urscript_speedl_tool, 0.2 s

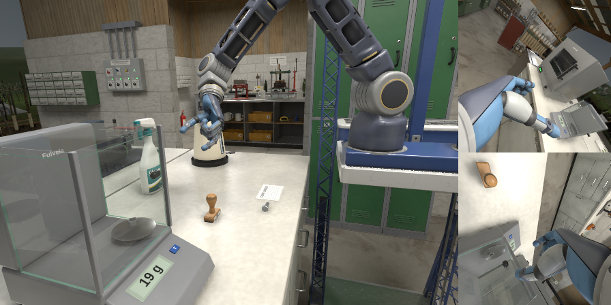R -87 139 635, -66 49 -57, 74 53 -41, 37, tips 12 5 105, 12 73 105, 5 37 63, -8 34 56. L 454 37 286, -95 5 31, 28 -28 92, 81, tips 13 10 103, 18 -89 104, 3 -89 105, -11 -90 102. Camera 396, -1 27 96, 100 3 0

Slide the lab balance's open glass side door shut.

speedl(in_tool([-0.001, -0.005, -0.007, 0.00, 0.00, 0.00]), a=5) # right
rq_move(136) # right
set_thumb([0.000, 0.000, 0.000]) # right
set_index([0.000, 0.000, 0.000]) # right
set_middle([0.000, 0.000, 0.000]) # right
set_ring([0.000, 0.000, 0.000]) # right
speedl(in_tool([0.000, 0.000, 0.000, 0.00, 0.00, 0.00]), a=5) # left
rq_move(0) # left
set_thumb([0.000, 0.000, 0.000]) # left
set_index([0.000, 0.000, 0.000]) # left
set_middle([0.000, 0.000, 0.000]) # left
set_ring([0.000, 0.000, 0.000]) # left
